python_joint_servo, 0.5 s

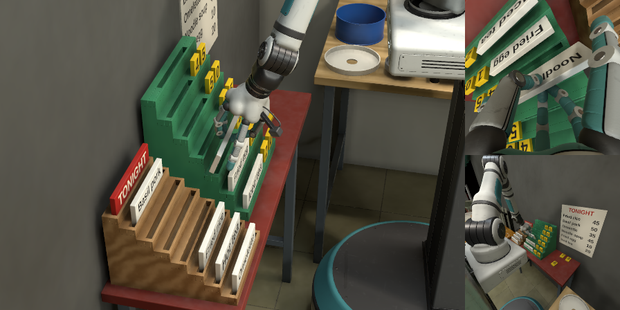R joints -44 39 113 -64 26 107, 520 304 196, 45 -10 -89, 89 -7 46, 11, tips 0 -14 146, 97 -32 141, 8 11 146, -7 10 147, -94 -31 143. Torso joints 779. Base. Camera 287 1773 1191, 12 -81 -58, -99 -14 -1
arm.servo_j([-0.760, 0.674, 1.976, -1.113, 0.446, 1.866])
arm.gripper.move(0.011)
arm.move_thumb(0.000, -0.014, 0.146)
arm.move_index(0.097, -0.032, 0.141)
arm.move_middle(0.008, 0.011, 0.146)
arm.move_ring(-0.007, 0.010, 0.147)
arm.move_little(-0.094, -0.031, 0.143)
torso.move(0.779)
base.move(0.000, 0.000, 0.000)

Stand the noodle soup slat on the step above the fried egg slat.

arm.servo_j([-0.726, 0.670, 2.027, -1.251, 0.438, 1.967])
arm.gripper.move(0.000)
arm.move_thumb(0.000, -0.008, 0.143)
arm.move_index(0.094, -0.030, 0.142)
arm.move_middle(0.008, 0.007, 0.145)
arm.move_ring(-0.006, 0.006, 0.145)
arm.move_little(-0.093, -0.030, 0.143)
